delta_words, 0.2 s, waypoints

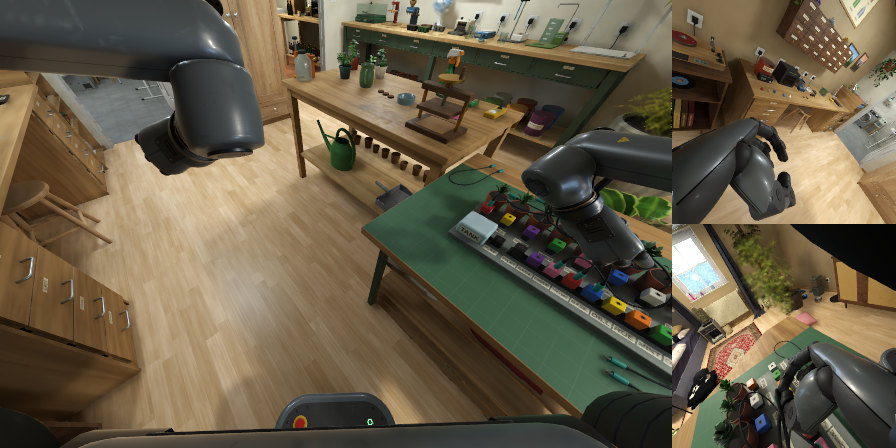R 557 351 250, 84 54 10, -4 23 -97, 0, tips 15 42 108, 24 50 109, 6 45 63, -14 43 56. L -254 182 371, -21 40 89, 90 -27 33, 5, tips 17 -31 108, 25 -61 109, 6 -44 75, -13 -40 66. Base. Head -1 47. Camera 527, 0 74 68, 100 0 0

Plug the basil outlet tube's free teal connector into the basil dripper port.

R left 9 up 10 away 4 tipright 1t503507496i500494496m500500500r500499501 L left 1 tipaway 0 close 1t500500500i501500500m500500500r500500499 B500500500
